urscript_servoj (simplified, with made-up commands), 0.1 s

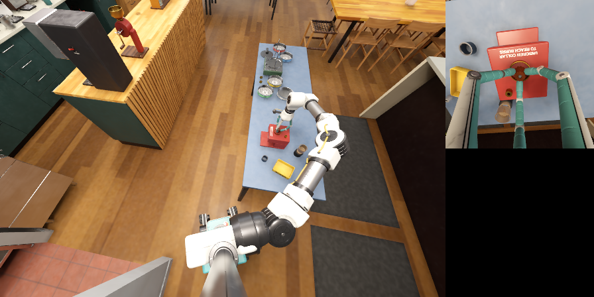R joints -60 127 26 55 -51 70 -136, 597 -556 161, 0 0 -100, 52 -85 0, 21, tips 0 -17 199, 15 9 199, -14 8 199. Torso joints 380. Base. Camera 60 -26 1086, 45 -9 -89, -21 -98 -1
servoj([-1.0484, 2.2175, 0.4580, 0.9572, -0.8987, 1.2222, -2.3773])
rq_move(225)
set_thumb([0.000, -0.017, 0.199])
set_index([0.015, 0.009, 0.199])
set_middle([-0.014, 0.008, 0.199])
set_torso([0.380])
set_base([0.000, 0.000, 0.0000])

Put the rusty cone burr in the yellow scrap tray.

servoj([-0.9800, 2.2201, 0.4469, 0.9603, -0.9082, 1.2799, -2.3733])
rq_move(247)
set_thumb([0.000, -0.011, 0.198])
set_index([0.007, 0.004, 0.197])
set_middle([-0.008, 0.004, 0.197])
